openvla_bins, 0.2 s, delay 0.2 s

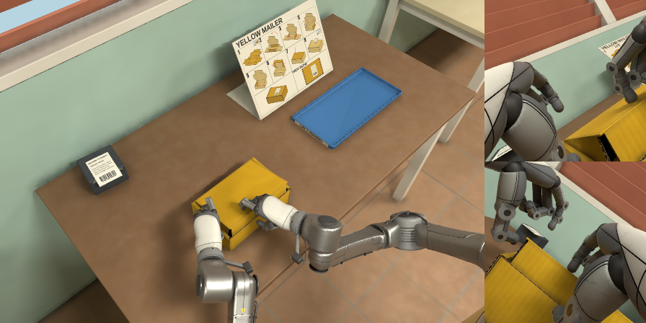R 23 155 1175, -52 19 83, -67 -70 -25, 30, tips 14 19 123, 16 84 124, 7 47 81, -11 44 71. L -81 151 1144, -4 -14 99, 21 97 15, 39, tips 13 -10 123, 17 -82 124, 7 -47 80, -11 -44 71. Base. Camera 1901, 0 -61 -79

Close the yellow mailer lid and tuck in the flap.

131 130 135 127 129 128 71 128 128 128 128 128 128 128 128 128 128 128 128 118 135 109 116 127 115 73 128 127 128 128 128 128 128 128 128 128 128 128 128 128 128
